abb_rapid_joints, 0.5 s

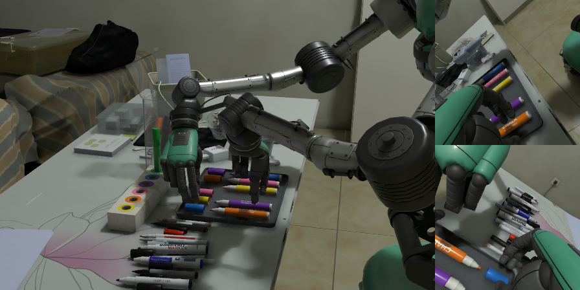R joints 72 4 -42 54 67 -75 -59, 616 34 499, -14 1 -99, 6 100 0, 24, tips 15 27 124, 24 66 126, 6 66 125, -10 40 66, -21 39 59. L joints 61 46 -55 107 81 -66 -51, 481 77 528, 0 0 -100, 9 100 0, 25, tips 15 -27 125, 24 -67 125, 6 -67 125, -9 -40 65, -21 -39 59. Torso joints 36. Base. Camera 415 1120 1016, 13 -93 -35, -99 -14 0
T_ROB_R: MoveAbsJ [72.1,4.4,-42.5,54.1,66.8,-75.3,-58.8], vmax, fine, tool0;
T_ROB_R: g_MoveTo 23.9;
T_ROB_R: Set_thumb [14.5,27.3,124.1];
T_ROB_R: Set_index [23.7,66.4,125.5];
T_ROB_R: Set_middle [6.3,66.1,125.1];
T_ROB_R: Set_ring [-9.8,40.4,65.6];
T_ROB_R: Set_little [-21.2,38.8,59.3];
T_ROB_L: MoveAbsJ [61.0,45.8,-55.5,107.4,81.0,-65.6,-51.5], vmax, fine, tool0;
T_ROB_L: g_MoveTo 24.5;
T_ROB_L: Set_thumb [15.0,-27.2,124.5];
T_ROB_L: Set_index [24.1,-66.7,125.2];
T_ROB_L: Set_middle [6.4,-66.8,125.4];
T_ROB_L: Set_ring [-9.5,-40.1,65.4];
T_ROB_L: Set_little [-21.3,-39.3,59.2];
Set_torso [36.1];
Set_base [0.0,0.0,0.0];

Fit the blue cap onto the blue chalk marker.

T_ROB_R: MoveAbsJ [71.6,3.1,-42.5,49.7,66.7,-73.0,-62.0], vmax, fine, tool0;
T_ROB_R: g_MoveTo 17.7;
T_ROB_R: Set_thumb [15.0,32.5,123.0];
T_ROB_R: Set_index [23.7,63.4,124.3];
T_ROB_R: Set_middle [6.3,64.1,125.1];
T_ROB_R: Set_ring [-10.8,40.4,65.5];
T_ROB_R: Set_little [-20.6,39.0,58.6];
T_ROB_L: g_MoveTo 24.4;
T_ROB_L: Set_thumb [15.0,-27.7,124.3];
T_ROB_L: Set_index [24.0,-67.2,125.7];
T_ROB_L: Set_middle [6.4,-67.3,125.3];
T_ROB_L: Set_ring [-9.5,-40.2,64.9];
T_ROB_L: Set_little [-21.4,-38.6,59.4];
